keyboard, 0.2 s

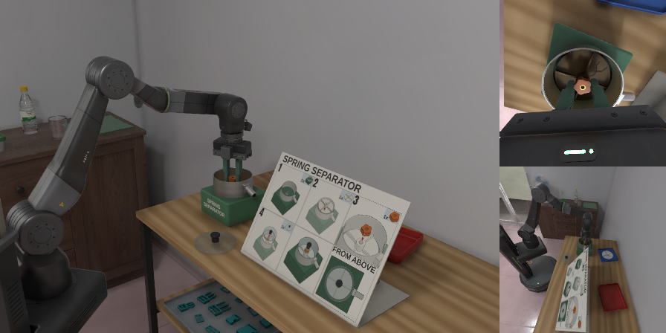R -54 652 1553, 0 100 0, 90 0 -44, 28. Base. Camera 777, 0 37 93, 100 0 0

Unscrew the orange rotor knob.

> q24 x28
